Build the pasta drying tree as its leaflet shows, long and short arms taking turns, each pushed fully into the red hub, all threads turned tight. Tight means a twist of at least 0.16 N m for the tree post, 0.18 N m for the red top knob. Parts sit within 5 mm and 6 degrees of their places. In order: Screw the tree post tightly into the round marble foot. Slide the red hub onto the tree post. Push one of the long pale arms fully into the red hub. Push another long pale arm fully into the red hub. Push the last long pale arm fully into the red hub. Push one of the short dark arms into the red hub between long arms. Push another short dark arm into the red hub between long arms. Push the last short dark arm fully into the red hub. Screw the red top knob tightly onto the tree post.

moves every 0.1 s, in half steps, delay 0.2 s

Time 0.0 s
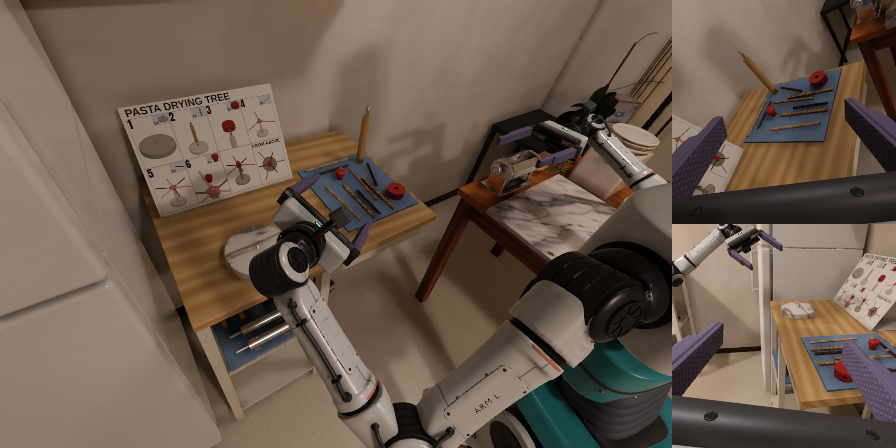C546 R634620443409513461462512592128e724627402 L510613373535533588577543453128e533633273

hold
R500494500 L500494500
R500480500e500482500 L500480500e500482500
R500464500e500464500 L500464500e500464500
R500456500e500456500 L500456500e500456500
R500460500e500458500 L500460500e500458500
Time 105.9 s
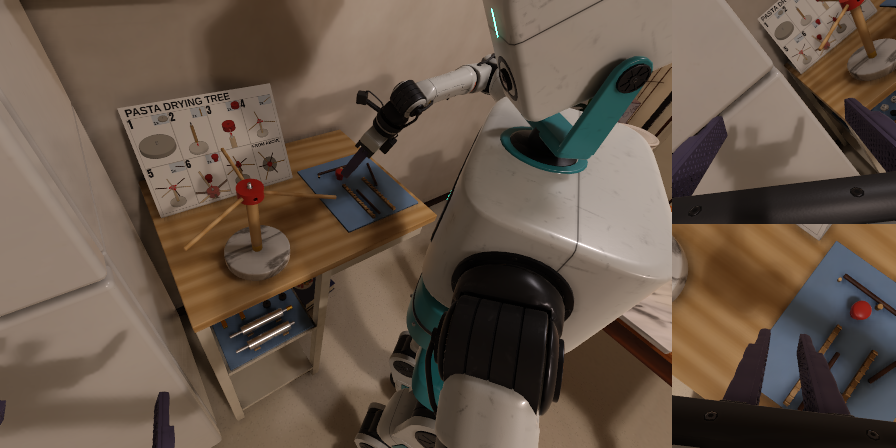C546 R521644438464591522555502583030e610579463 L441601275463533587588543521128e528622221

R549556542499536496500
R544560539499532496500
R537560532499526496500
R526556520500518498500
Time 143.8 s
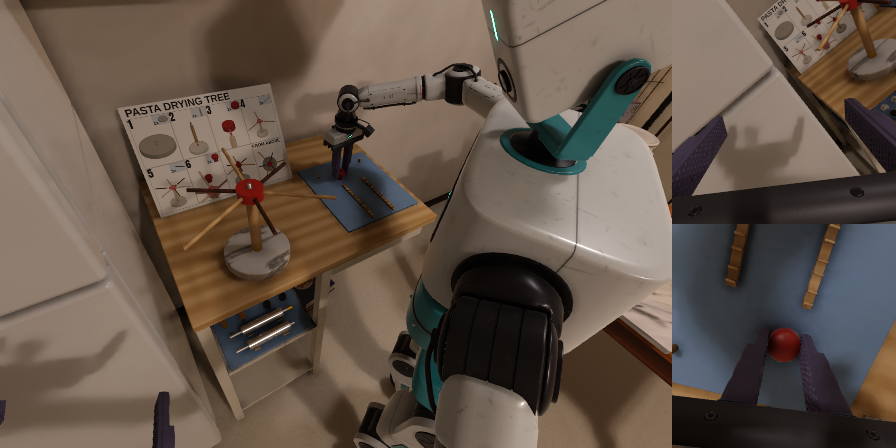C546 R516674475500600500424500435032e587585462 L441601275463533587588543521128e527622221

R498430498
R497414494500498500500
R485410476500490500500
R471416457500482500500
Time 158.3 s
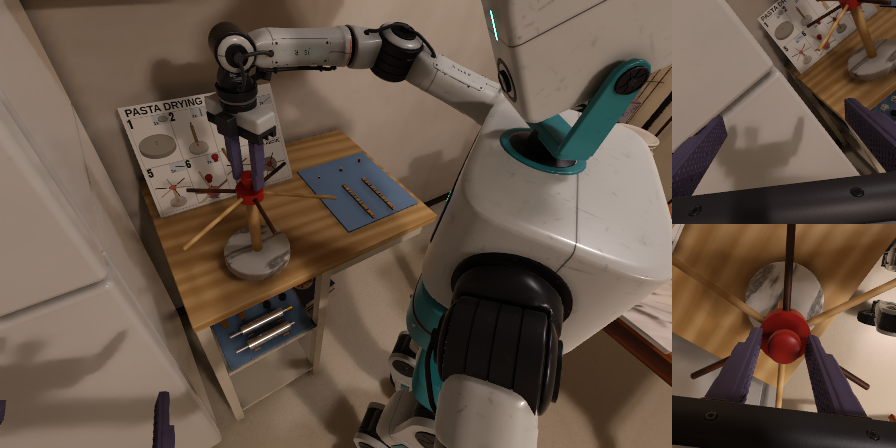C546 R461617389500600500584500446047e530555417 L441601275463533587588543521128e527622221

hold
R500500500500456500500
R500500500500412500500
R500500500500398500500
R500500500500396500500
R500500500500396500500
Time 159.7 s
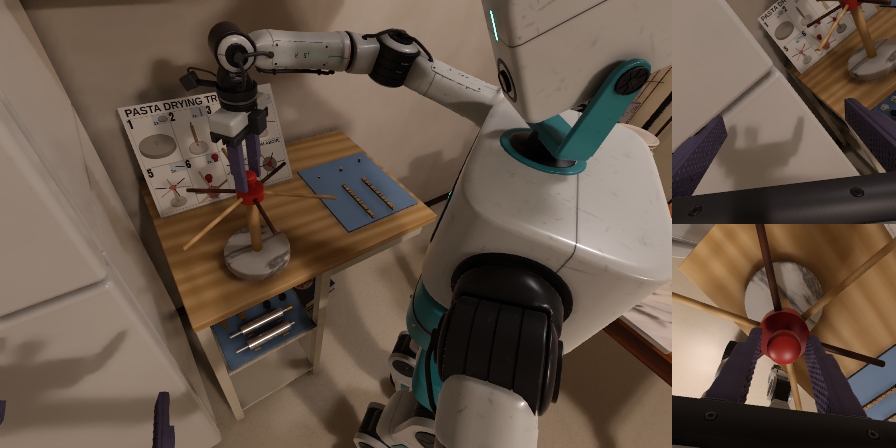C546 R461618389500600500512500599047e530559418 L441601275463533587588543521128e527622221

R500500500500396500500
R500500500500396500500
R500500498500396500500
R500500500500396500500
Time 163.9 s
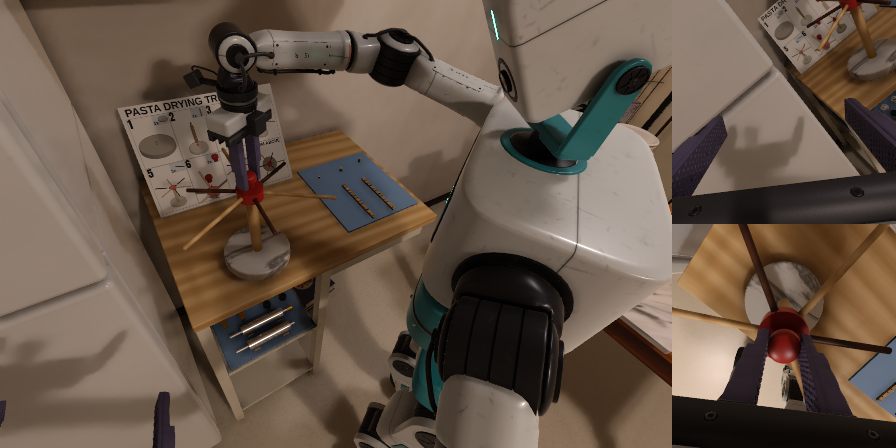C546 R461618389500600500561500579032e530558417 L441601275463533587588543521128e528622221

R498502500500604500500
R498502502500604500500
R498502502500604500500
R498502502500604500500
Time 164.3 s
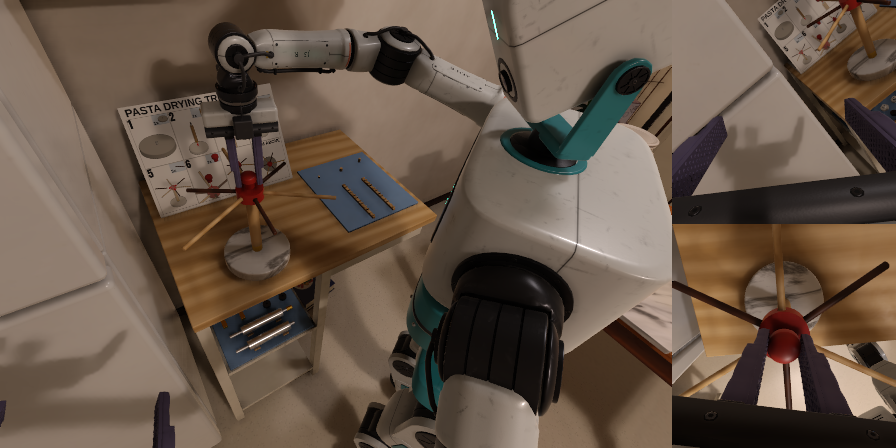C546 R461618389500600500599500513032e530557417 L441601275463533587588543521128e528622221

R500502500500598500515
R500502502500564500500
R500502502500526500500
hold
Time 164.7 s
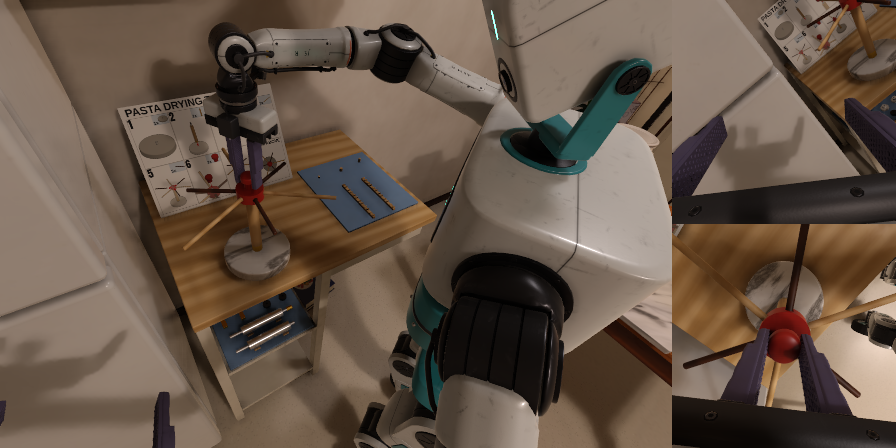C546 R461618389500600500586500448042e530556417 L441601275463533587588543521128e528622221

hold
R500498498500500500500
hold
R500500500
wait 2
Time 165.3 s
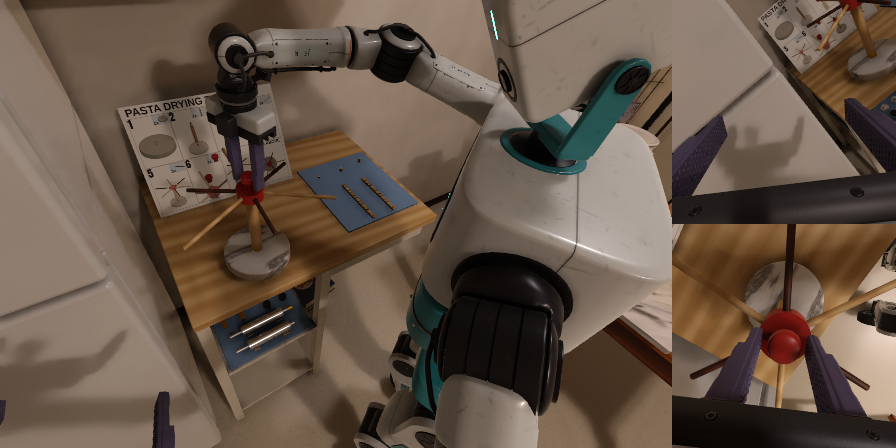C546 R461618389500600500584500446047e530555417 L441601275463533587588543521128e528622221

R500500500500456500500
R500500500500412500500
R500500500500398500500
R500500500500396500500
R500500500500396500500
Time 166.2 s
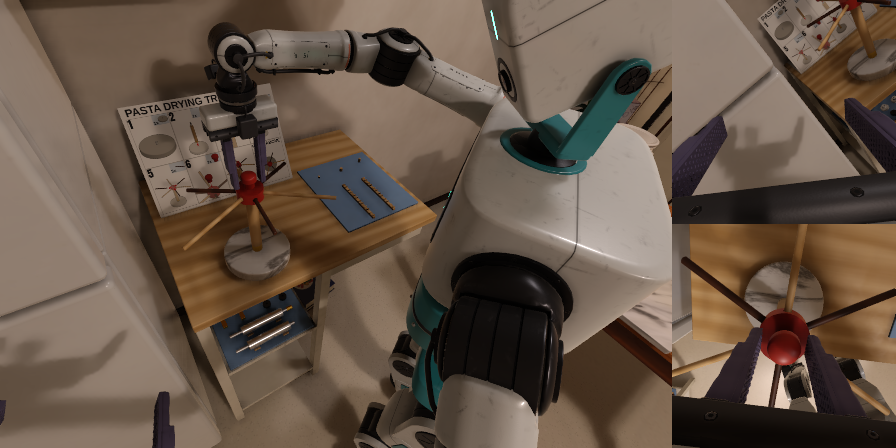C546 R461618389500600500573500568047e530558418 L441601275463533587588543521128e528622221

R500500500500396500500
R500500500500396500500
R500500500500398500500
R500500498500398500500
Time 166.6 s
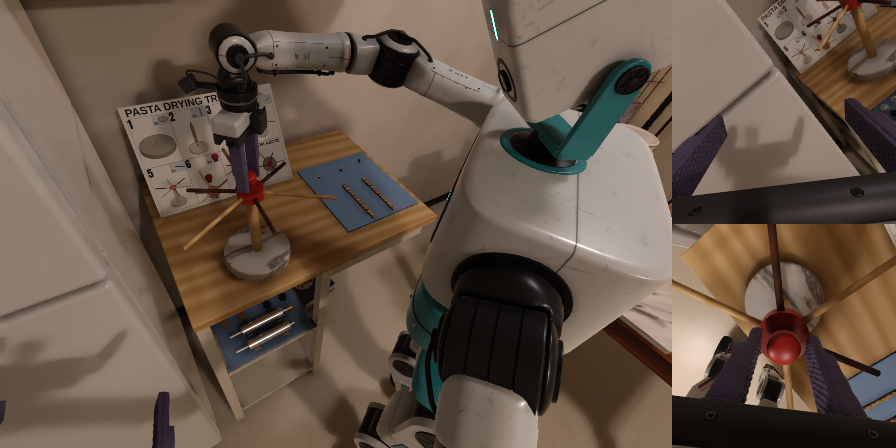C546 R461618389500600500502500600047e530559418 L441601275463533587588543521128e528622221

R500500500500396500500
R500500500500396500500
R500500500500396500500
R500500500500396500500
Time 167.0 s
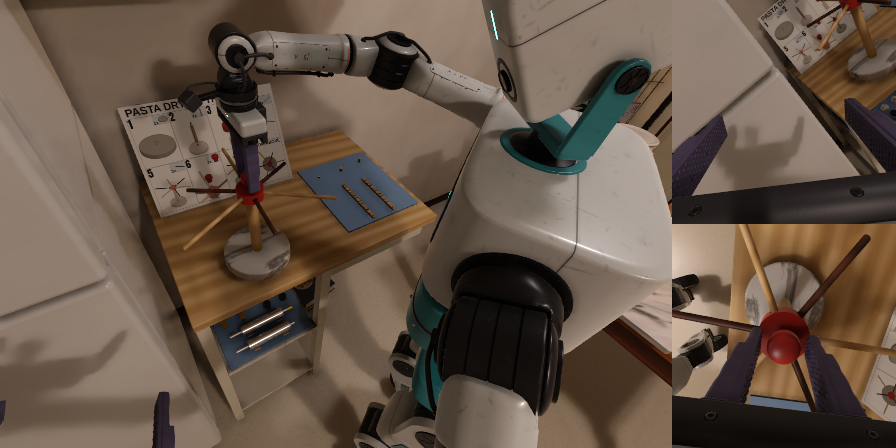C546 R461618389500600500430500571047e530560418 L441601275463533587588543521128e528622221

R500502500500396500500
R500500500500398500500
R500500500500398500500
R500500500500396500500
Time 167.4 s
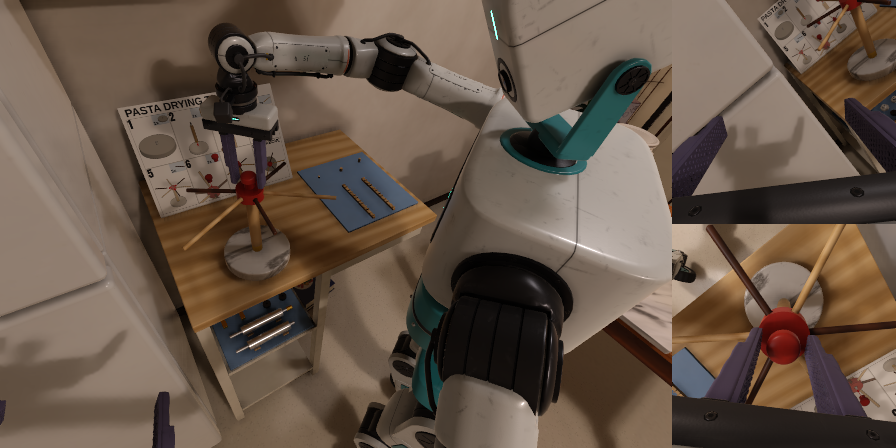C546 R461618389500600500400500500047e529561418 L441601275463533587588543521128e528622221

R500500500500396500500
R500500500500396500500
R500500500500396500500
R500500500500396500500
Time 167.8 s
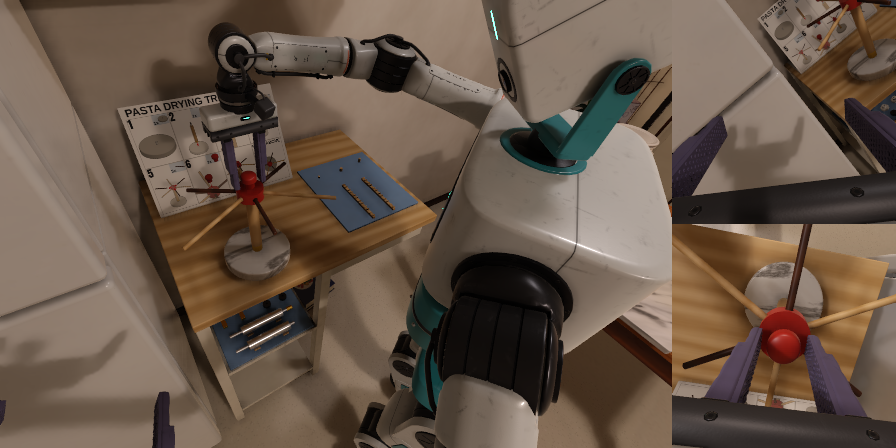C546 R461618389500600500430500428047e529561418 L441601275463533587588543521128e528622221

R500500500500404500460
R500500500500438500460
R500500500500474500460
hold
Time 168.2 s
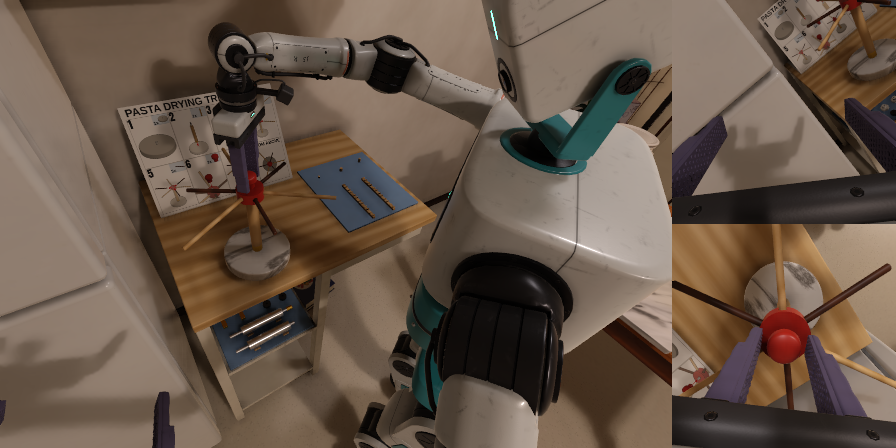C546 R461618389500600500489500401047e529562418 L441601275463533587588543521128e528622221

hold
R500500500500500500500
R500500500500500500460
hold
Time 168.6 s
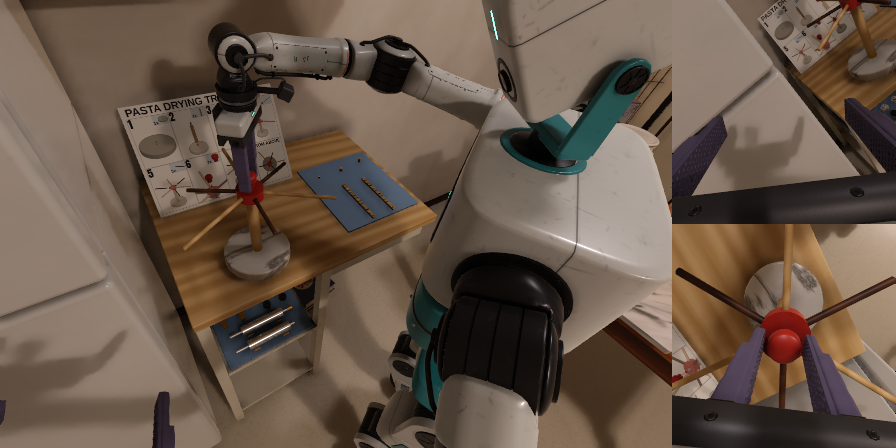C546 R461618389500600500492500400033e529562418 L441601275463533587588543521128e528622221

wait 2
R500500500500544500500
R500500500500588500500
R500500500500602500500
R500500500500604500500
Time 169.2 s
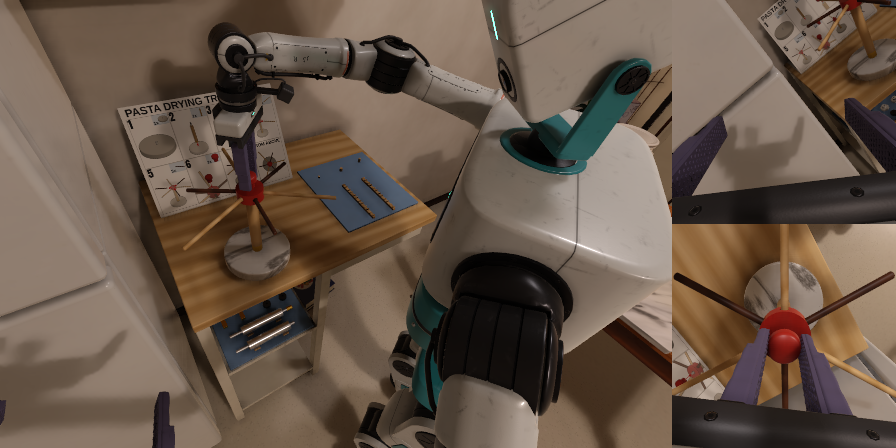C546 R461618389500600500469500405032e529562418 L441601275463533587588543521128e528622221

R500500500500604500500
R500500500500604500500
R500500500500604500500
R500500500500604500500
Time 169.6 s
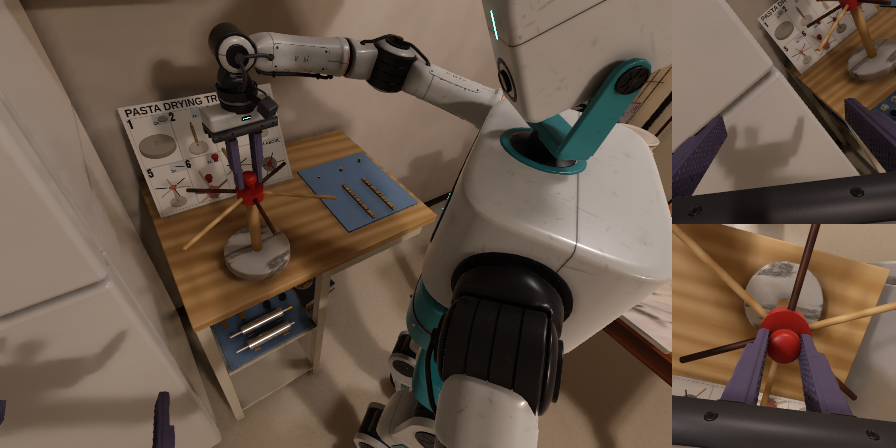C546 R461618389500600500411500455032e529561418 L441601275463533587588543521128e528622221

R500500500500604500500
R500500500500604500500
R500500500500602500500
R498500500500602500500
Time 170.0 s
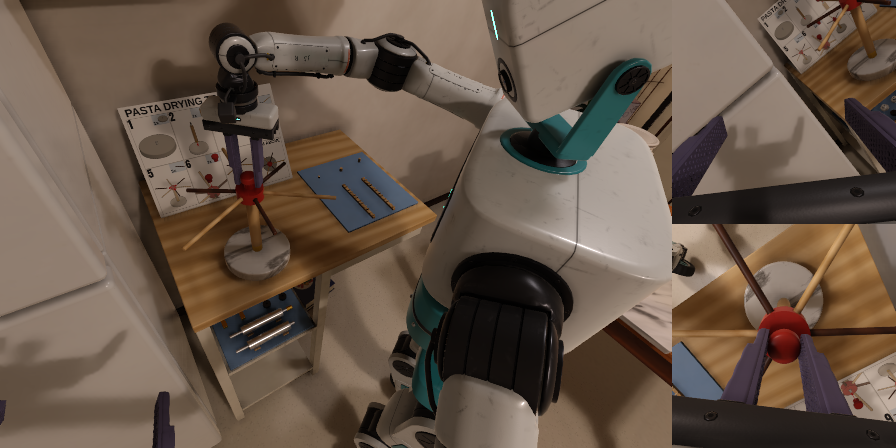C546 R461618389500600500406500533032e530561418 L441601275463533587588543521128e528622221

R498500500500604500500
R498500500500604500500e504490499
R498500500500604500500
R498500500500604500500
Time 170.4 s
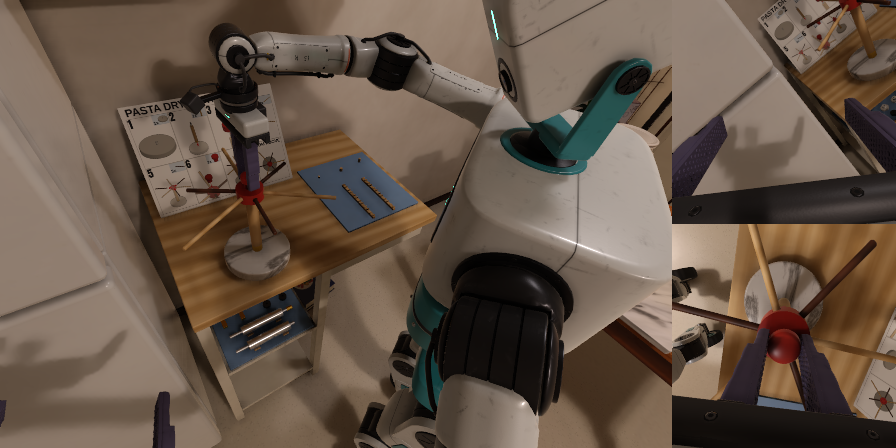C546 R461618389500600500457500590032e530559418 L441601275463533587588543521128e528622221

R498500500500604500500
R498500500500604500500
R498500500500604500500
R498500500500604502500
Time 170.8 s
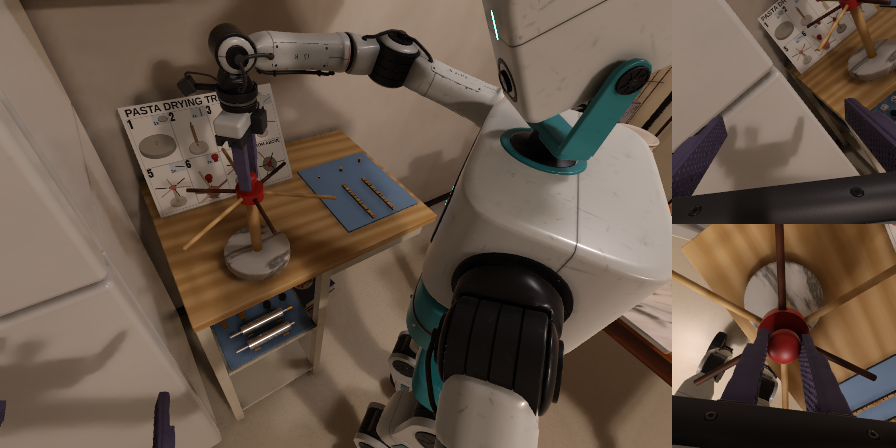C546 R461618389500600500534500594032e530558417 L441601275463533587588543521128e528622221

R498500500500604502500
R498502500500604500500
R498502500500604500500
R498502502500604500500
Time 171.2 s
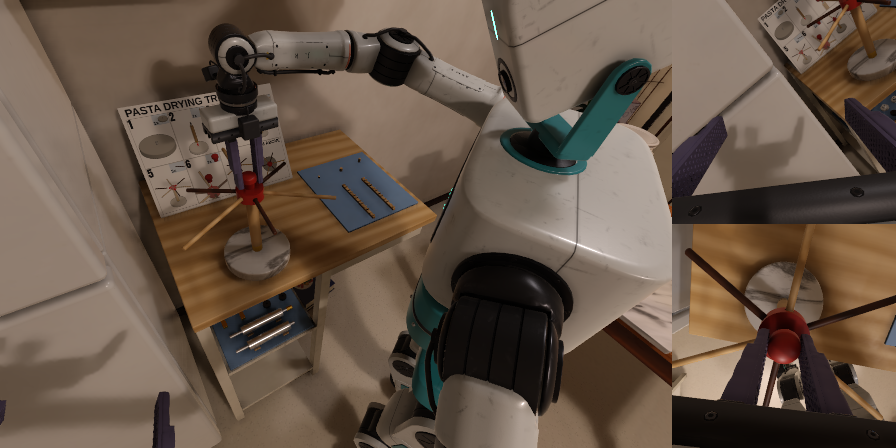C546 R461618389500600501591500541032e530557417 L441601275463533587588543521128e527622221

R498502502500604500500
R500502500500598500515
R500500500500564500500
R500500502500526500500
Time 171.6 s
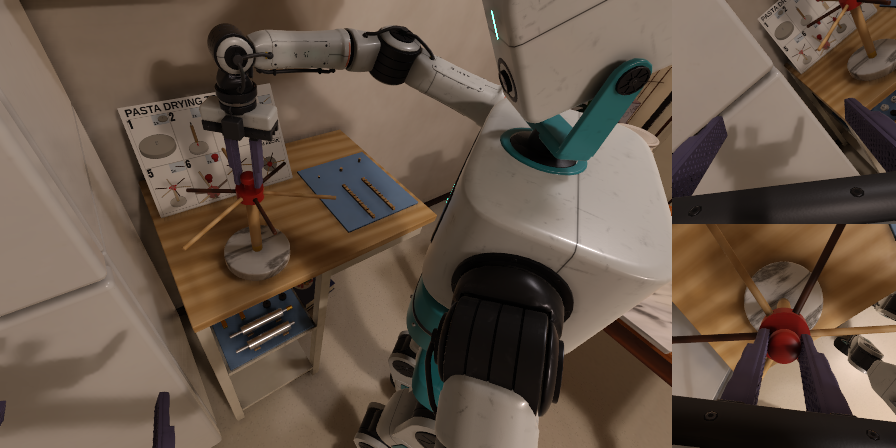C546 R461618389501600500593500464032e530556417 L441601275463533587588543521128e527622221

hold
R500500500
hold
hold
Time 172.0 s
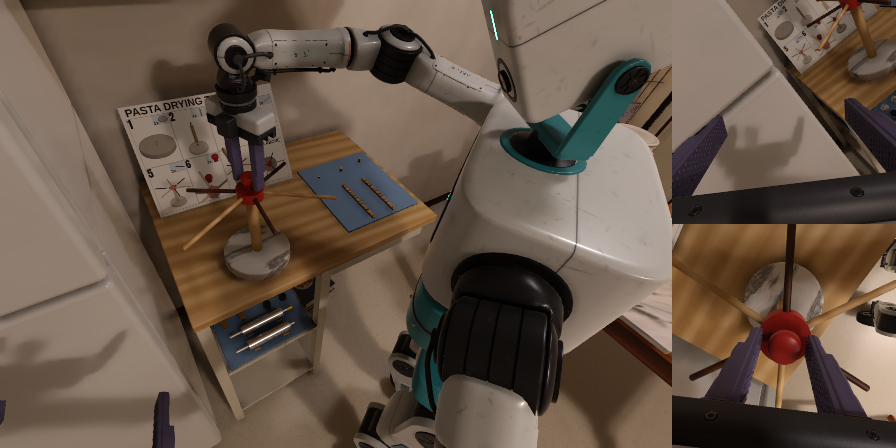C546 R461618389500600500584500446047e530556417 L441601275463533587588543521128e527622221

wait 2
R500500500500458500500
R500500500500414500500
R500500500500398500500
R500500500500398500500
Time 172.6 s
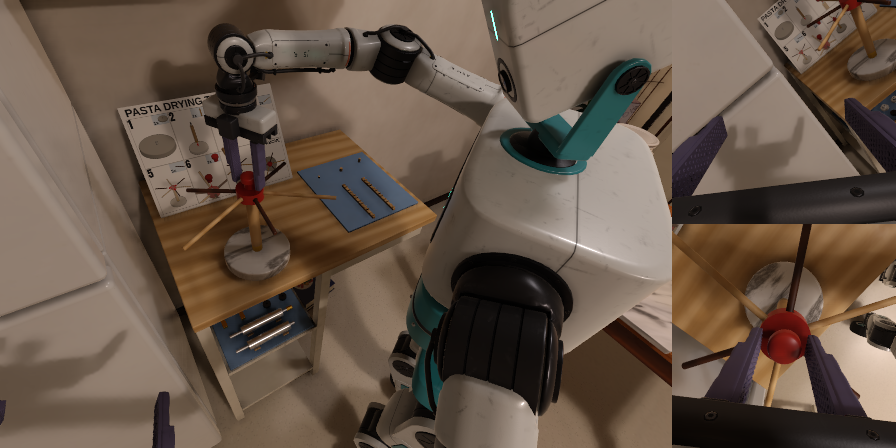C546 R461618389501600500597500475047e530557417 L441601275463533587588543521128e527622221

R500500500500398502500
R500502500500398502500
R500502500500398500500
R500500500500398500500
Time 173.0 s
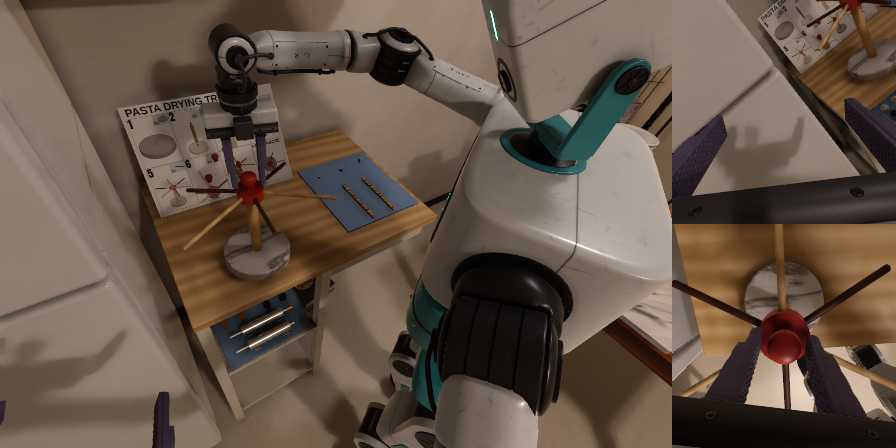C546 R461618389500600500586500551047e530558418 L441601275463533587588543521128e527622221

R500500500500398500500
R500500500500398500500
R500500500500398500500
R500500500500398500500
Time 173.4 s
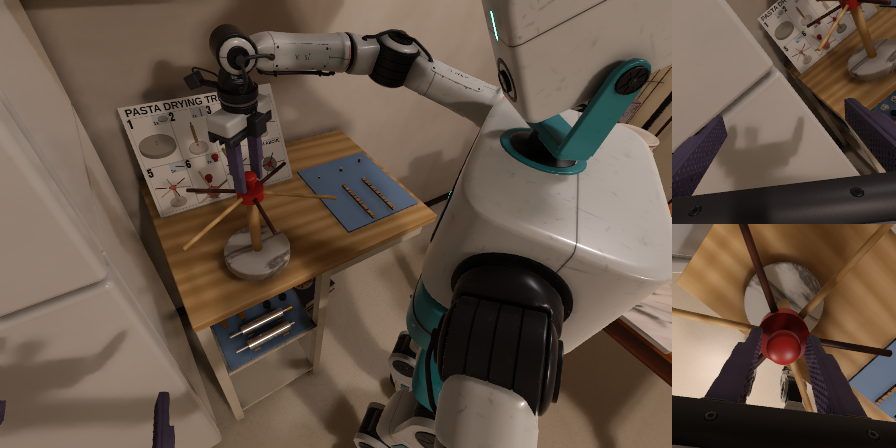C546 R461618389500600500525500597047e530559418 L441601275463533587588543521128e527622221

R500500500500398500500
R500500500500398500500
R500500498500398500500
R500500500500398500500
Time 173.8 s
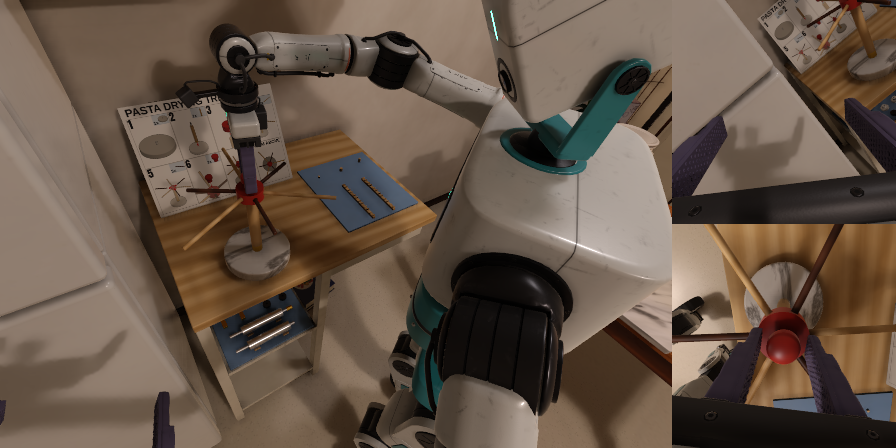C546 R461618389500600500449500586047e530560418 L441601275463533587588543521128e527622221

R500500500500398500500
R500500500500398500500
R500500500500398500500
R500500500500398500500
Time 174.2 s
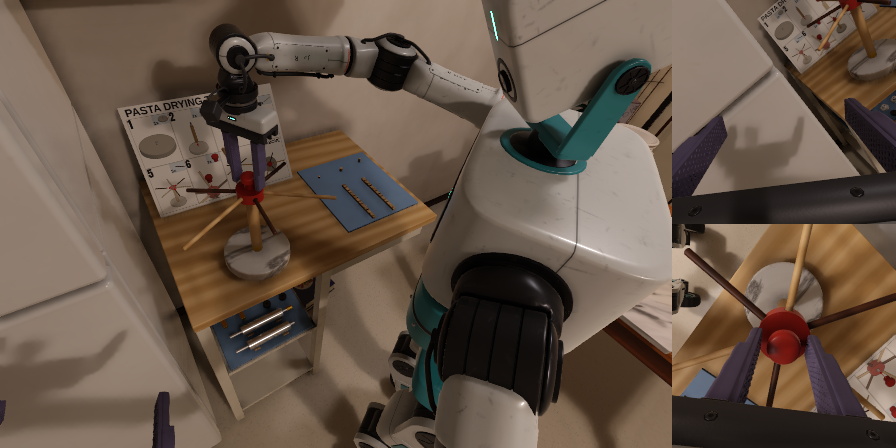C546 R461618389500600500403500525047e530561418 L441601275463533587588543521128e527622221

R500500500500398500500
R500500500500398500500
R500500500500398500500
R500500500500398500500
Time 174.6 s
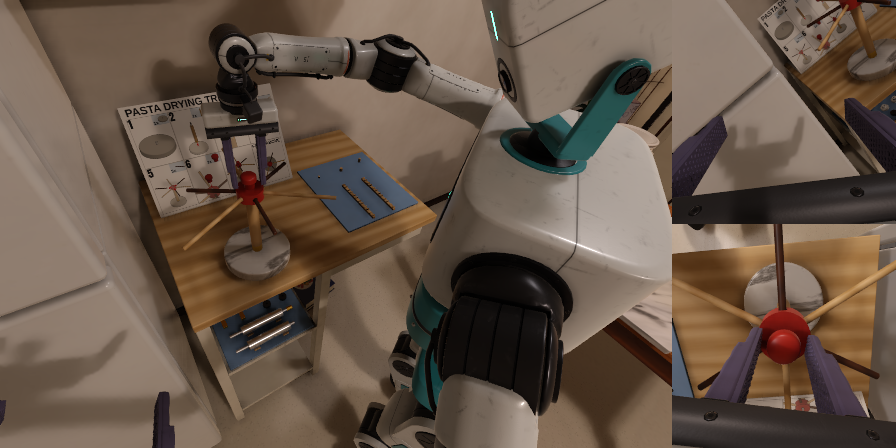C546 R461618389500600499414500449047e529562418 L441601275463533587588543521128e527622221

R500500500500398500500
R500500500500406500460
R500500500500438500460
R500500500500474500460
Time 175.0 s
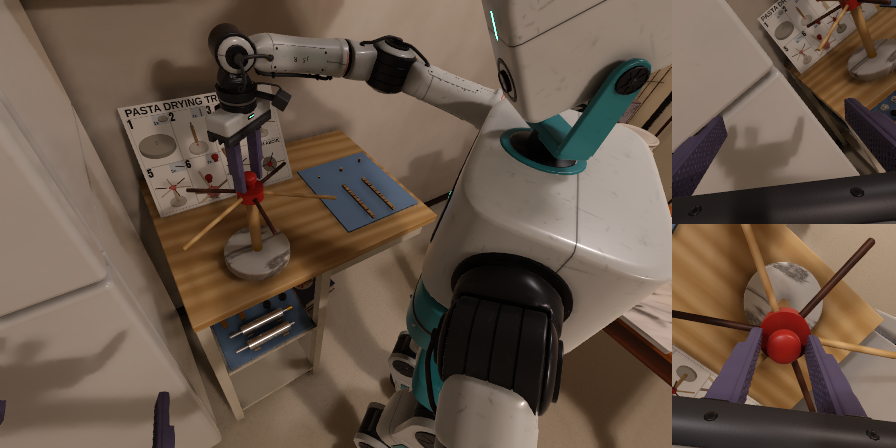C546 R461618389500600499473500404047e529562418 L441601275463533587588543521128e527622221

hold
R500500500502500502460
R500500500500500502490
R500500500500500500490
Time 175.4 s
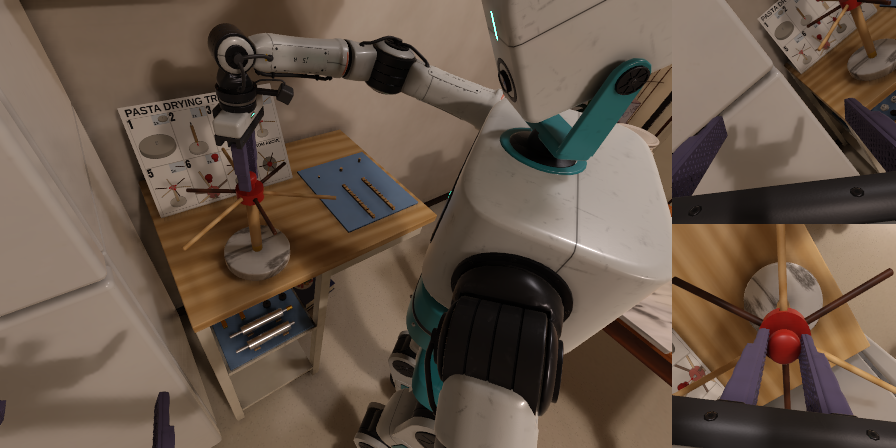C546 R461618389500600500484500401032e529562418 L441601275463533587588543521128e527622221

R500500500500500500490
hold
hold
hold
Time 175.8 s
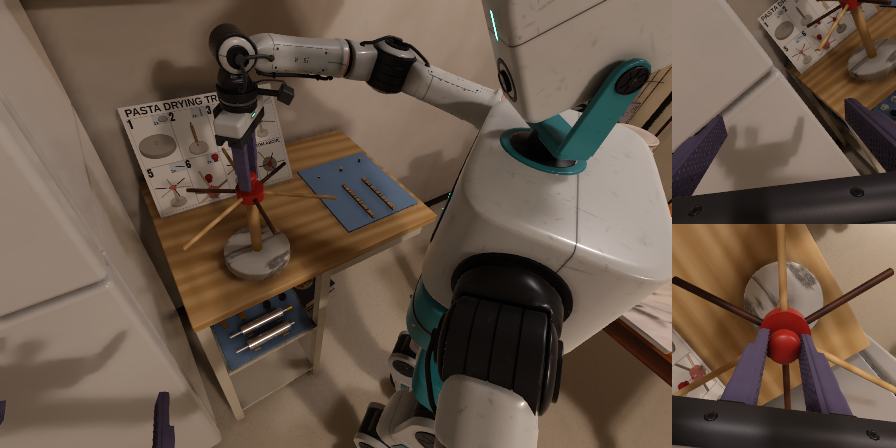C546 R461618389500600500484500401032e529562418 L441601275463533587588543521128e527622221

hold
R500500500500544500500
R500500500500588500500
R500500500500600498500
R500500500500600498500
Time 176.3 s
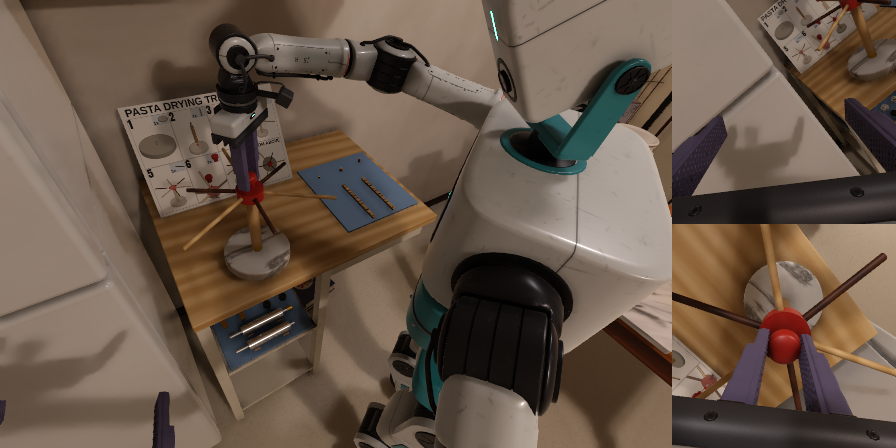C546 R461618389500600500453500412032e529562418 L441601275463533587588543521128e527622221

R500500500500602500500
R500500500500602500500
R500500500500602500500
R500500500500602500500
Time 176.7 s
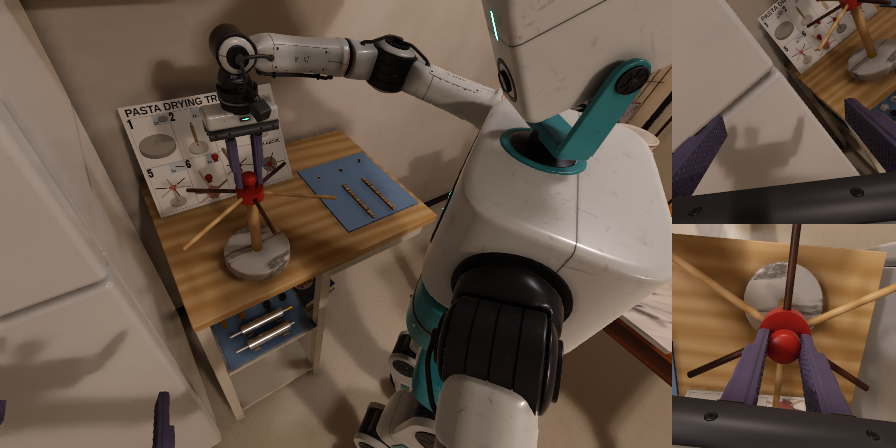C546 R461618389500600500405500470032e529562418 L441601275463533587588543521128e527622221

R500500500500602500500
R500500500500602500500
R500500500500602500500
R498500500500602500500
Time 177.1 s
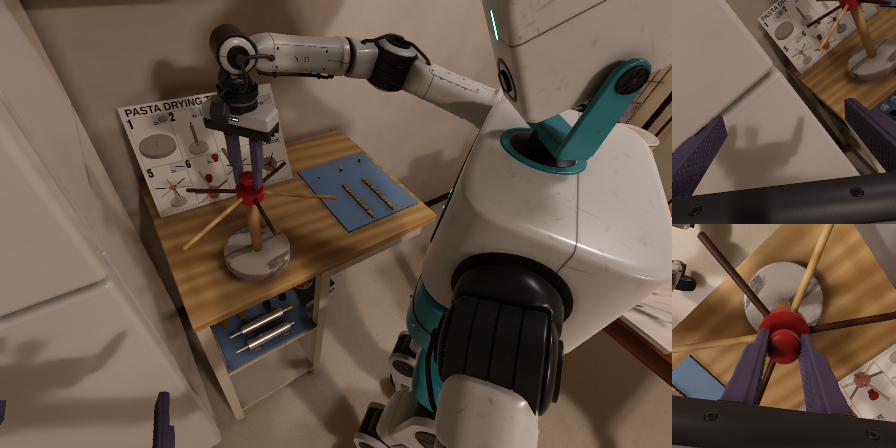C546 R461618389500600500411500546032e530561418 L441601275463533587588543521128e527622221

R498500500500602500500
R500500500500602500500e502492500
R498500500500602500500
R498500500500602500500
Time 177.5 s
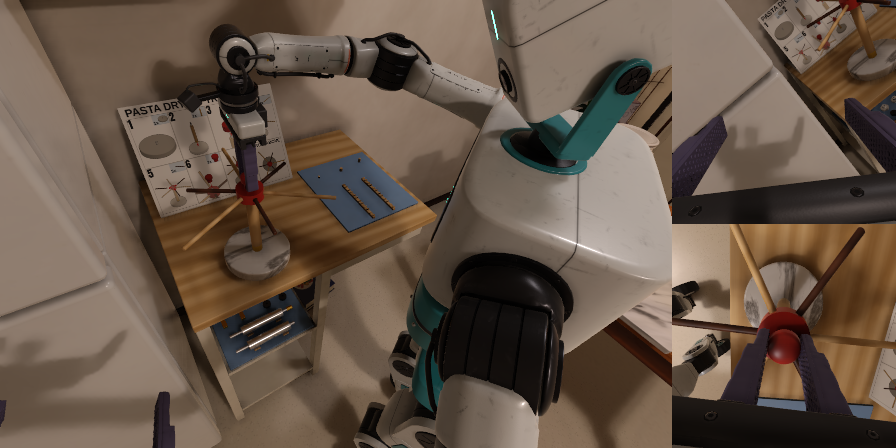C546 R461618389500600500469500595032e530560418 L441601275463533587588543521128e528622221

R498500500500602500500
R498500500500602500500
R498500500500602500500
R498500500500602500500
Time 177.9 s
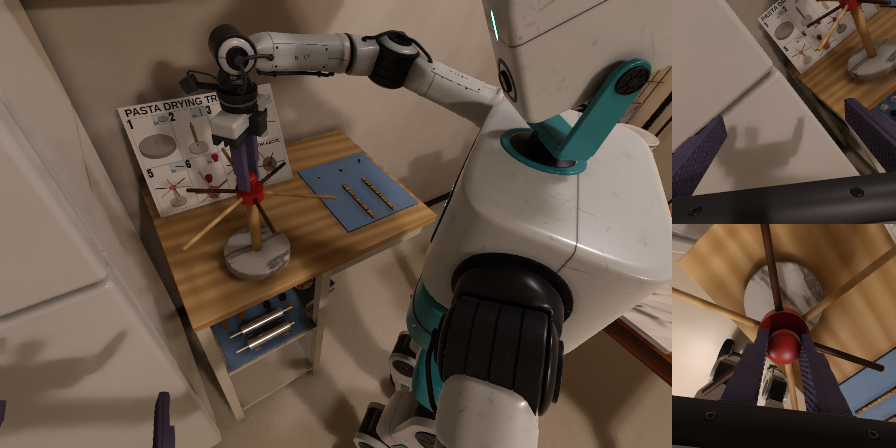C546 R461618389500600500545500589032e530559417 L441601275463533587588543521128e527622221

R498500500500602502500
R498500500500600502500
R498500500500592500500
R498500500500584500500
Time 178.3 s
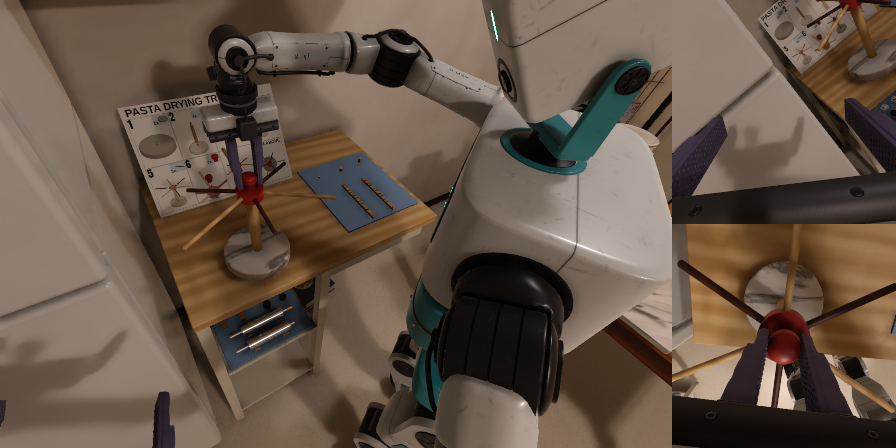C546 R461618389500600501595500532032e530558417 L441601275463533587588543521128e527622221

R500500500500580500500
R500500500500580500500
R498500500500580500500
R500500500500576500500
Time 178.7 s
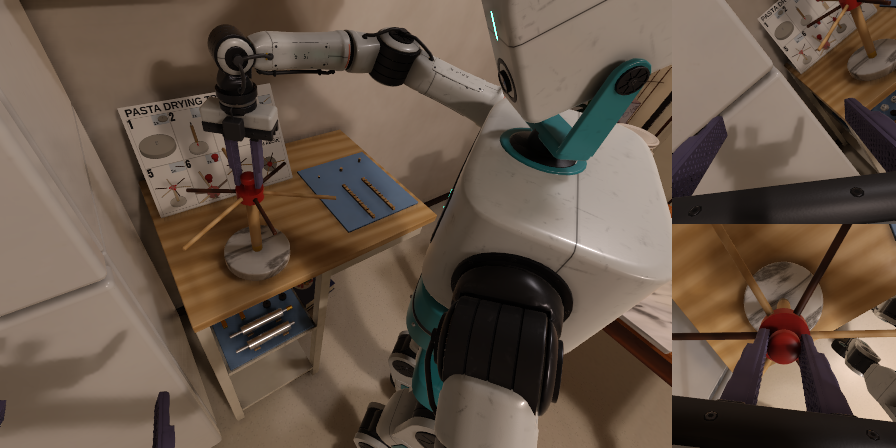C546 R461618389501600500596500472033e530557417 L441601275463533587588543521128e527622221

R500500500500548502500
hold
hold
hold
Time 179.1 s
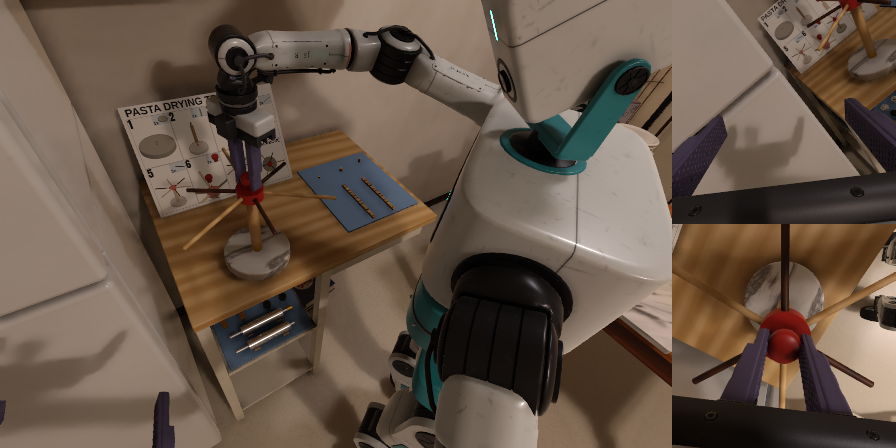C546 R461618389500600500580500441032e530556417 L441601275463533587588543521128e527622221

R500500502500502500524
hold
hold
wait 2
R500500498
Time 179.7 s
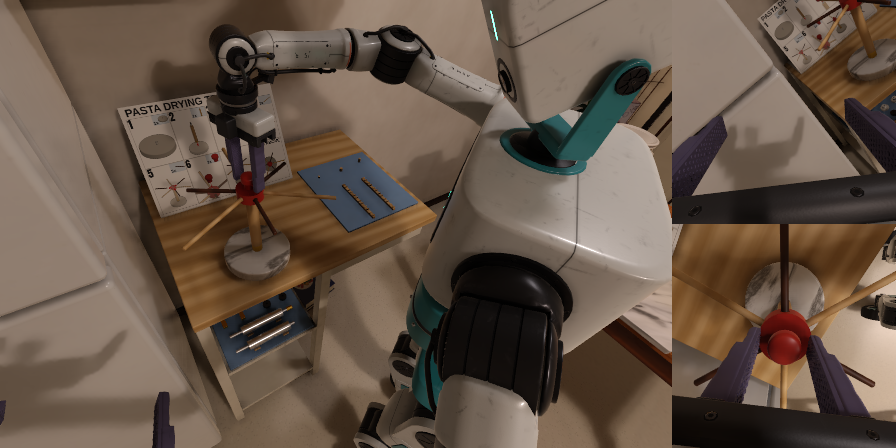C546 R461618389500600500580500440056e530556417 L441601275463533587588543521128e527622221

hold
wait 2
R500482500500500500506
R502460500500500500514
R508448500500494502500e510466500
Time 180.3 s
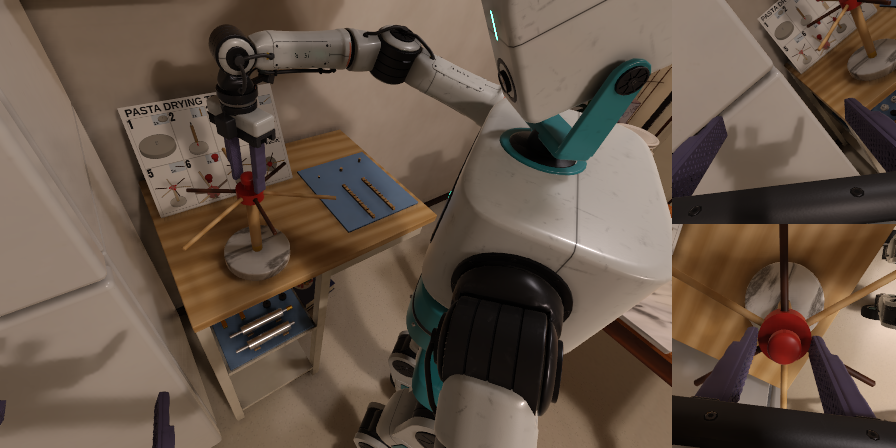C546 R461617389500600500580500440056e530556417 L441601275463533587588543521128e527622221

R514446499501486506500
R523462502504478509500
R531484500506472511500
R533494500505470513500
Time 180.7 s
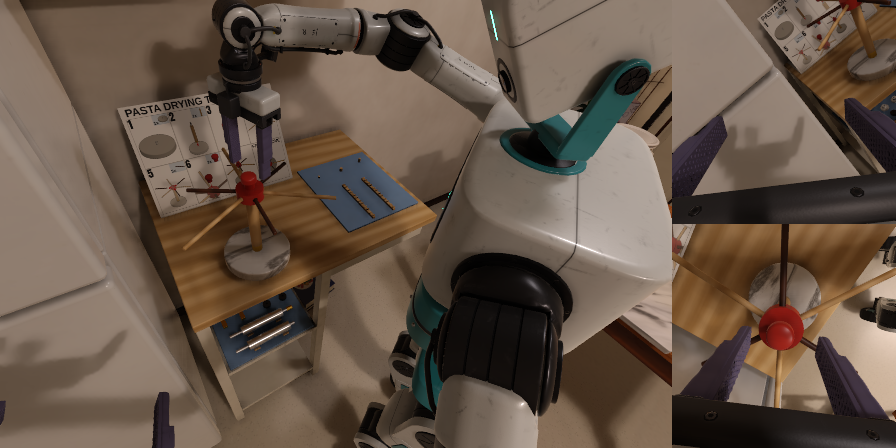C546 R464607389495600502585505448070e534549420 L441601275463533587588543521128e527622221

R533494500505470513500
R533492500504468511500
R532492498504468511500
R532494498504470511500
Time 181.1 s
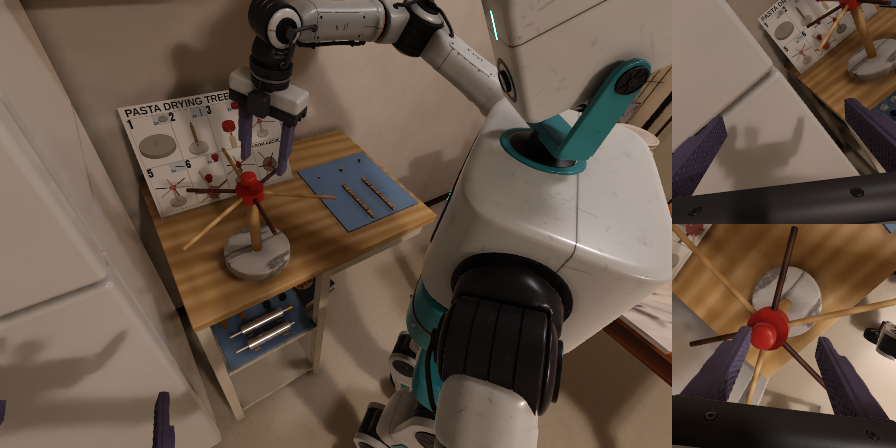C546 R471605389484599503594516470070e542546431 L441601275463533587588543521128e527622221

R532494498504472511500
R528494499504474511500
R524494499504476509500
R520494500503482506500
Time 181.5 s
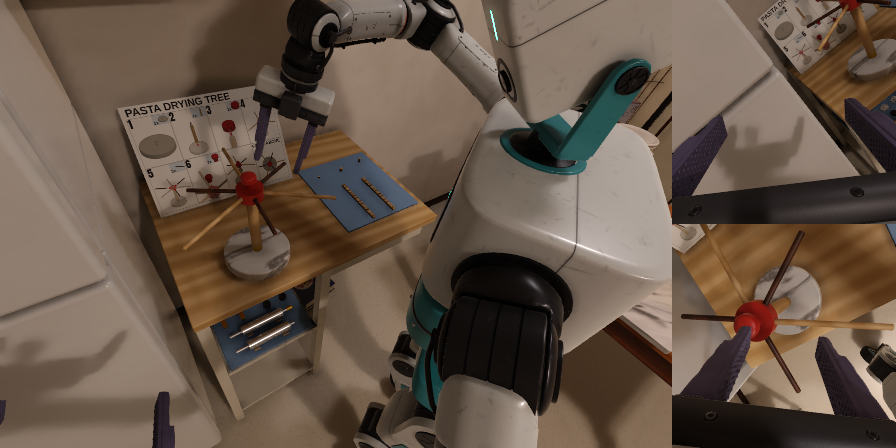C546 R478604389474596502596526492070e550546439 L441601275463533587588543521128e527622221

R516496499503486504500
R510498498501490504500
R506500499500494502500
hold
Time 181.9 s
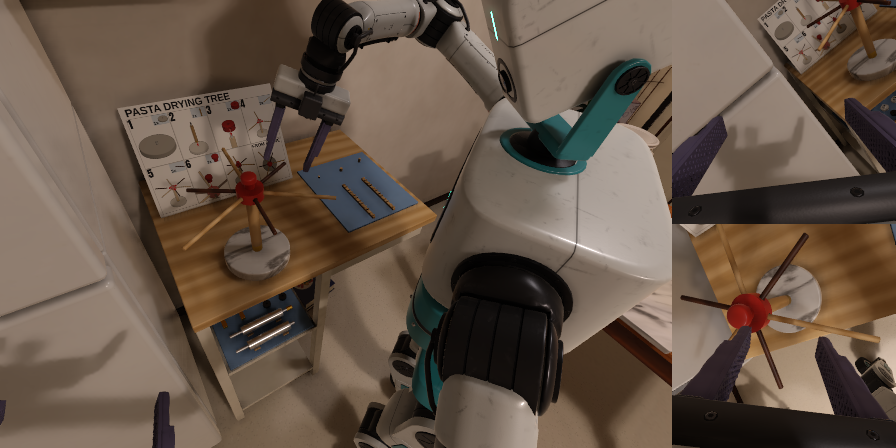C546 R482603388469595501595531504070e554546442 L441601275463533587588543521128e527622221

hold
R500500500
hold
hold
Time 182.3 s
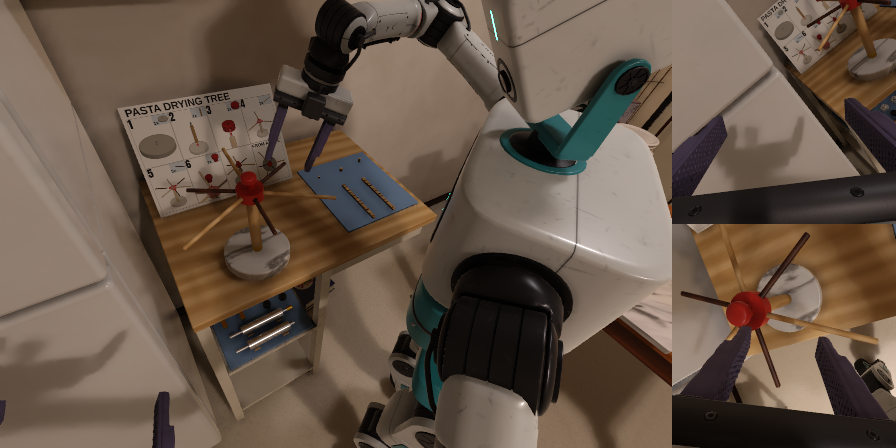C546 R482603388469595501595531505070e554546443 L441601275463533587588543521128e527622221

hold
hold
hold
hold
